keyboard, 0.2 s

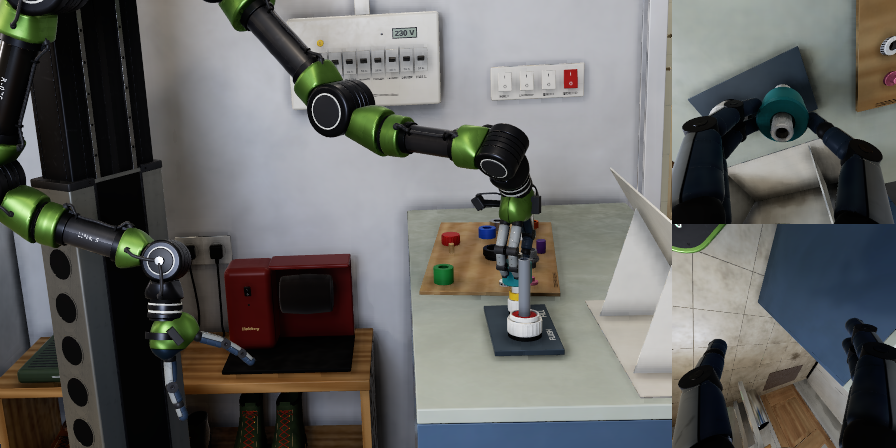R -251 666 1458, 55 83 -4, 78 -50 38, 126, tips 0 -75 146, 12 74 147, -12 74 147. L 305 513 1576, 0 100 0, 54 0 84, 46, tips 0 32 145, 12 -32 146, -12 -31 146. Base. Camera 1500, -1 26 97, 100 5 0

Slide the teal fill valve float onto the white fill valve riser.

L> f7 x15
